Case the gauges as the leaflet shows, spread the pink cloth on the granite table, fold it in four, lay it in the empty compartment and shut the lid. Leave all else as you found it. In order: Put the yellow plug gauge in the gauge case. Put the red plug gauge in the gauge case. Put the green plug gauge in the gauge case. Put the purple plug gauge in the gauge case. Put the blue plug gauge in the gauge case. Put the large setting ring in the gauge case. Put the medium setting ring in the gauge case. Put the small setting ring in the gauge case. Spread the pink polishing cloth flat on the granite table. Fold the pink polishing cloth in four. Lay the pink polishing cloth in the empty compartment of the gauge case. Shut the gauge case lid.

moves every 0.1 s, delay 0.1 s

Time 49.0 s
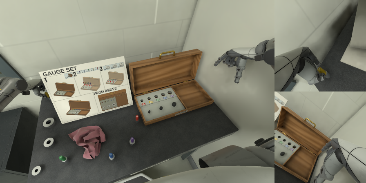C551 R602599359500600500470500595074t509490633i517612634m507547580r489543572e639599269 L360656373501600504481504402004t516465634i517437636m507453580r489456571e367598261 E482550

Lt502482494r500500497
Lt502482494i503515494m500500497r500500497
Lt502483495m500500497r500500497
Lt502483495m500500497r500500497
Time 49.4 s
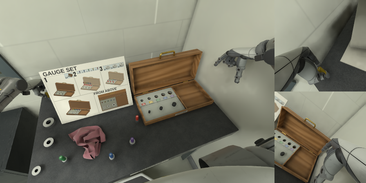C551 R602599359500600500470500595074t509490633i517612634m507547580r489543572e639599269 L360656373501600504481504402003t516464634i517437635m507453576r489456567e367598261 E482550

Lt501483495m500500497r500500497
Lt502484495i502516494m500500497r500499497
Lt502484495m500500497r500499497
L500498499t502484495m500500497r500499497
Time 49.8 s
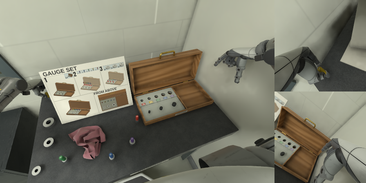C551 R602599359500600500470500595074t509490633i517612634m507547580r489543572e639599269 L360656373501600504481504402003t516463634i518437635m507453572r489456563e367598261 E482550

Lt502484494m500500497r500499498
Lt502484494m500499497
Lt502484494r500498499
Lt502484495
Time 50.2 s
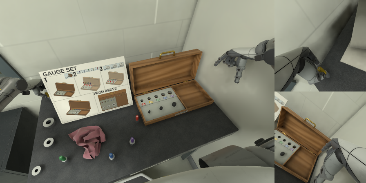C551 R602599359500600500470500595074t509490633i517612634m507547580r489543572e639599269 L360656373501600504481504402003t516463634i517437635m507452568r489455561e367597261 E482550

Lt502484495
L500498499t502484495
L501490498t502484495
L502479495t502484495
L505472482t502484495
